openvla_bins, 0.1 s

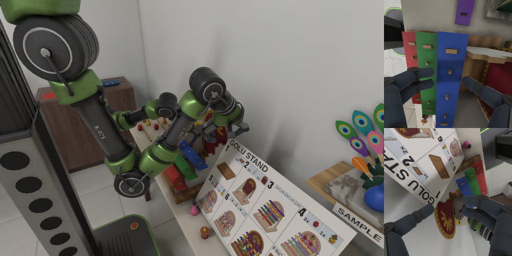R 101 36 673, -3 64 77, -100 5 -7, 46, tips 0 -32 129, 12 31 130, -12 31 130. L -32 88 910, 0 86 51, 89 -24 40, 47, tips 0 33 129, 12 -31 130, -12 -31 130. Base. Camera 666, -1 -86 -51

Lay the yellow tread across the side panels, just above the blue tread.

128 128 128 128 128 128 95 128 128 128 128 128 128 128 128 128 128 119 123 128 128 128 96 128 128 128 128 128 128 128 128 128 128 128 128
